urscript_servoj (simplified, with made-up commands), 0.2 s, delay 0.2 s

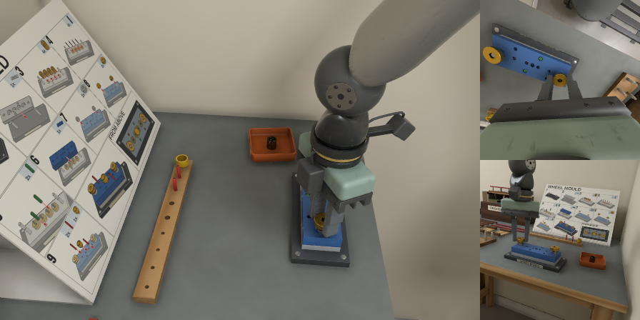R joints 9 29 -7 119 6 32 132, 465 -112 66, 0 0 -100, -46 89 0, 27. Torso joints 556. Base. Camera 546 321 532, 7 -76 -64, -100 -9 0
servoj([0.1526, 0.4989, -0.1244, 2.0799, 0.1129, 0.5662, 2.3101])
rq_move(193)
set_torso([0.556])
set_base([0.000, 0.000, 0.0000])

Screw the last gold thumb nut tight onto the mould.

servoj([0.3299, 0.4998, 0.0837, 2.0789, -0.0704, 0.5634, 1.5821])
rq_move(159)
set_base([0.000, 0.000, 0.0001])
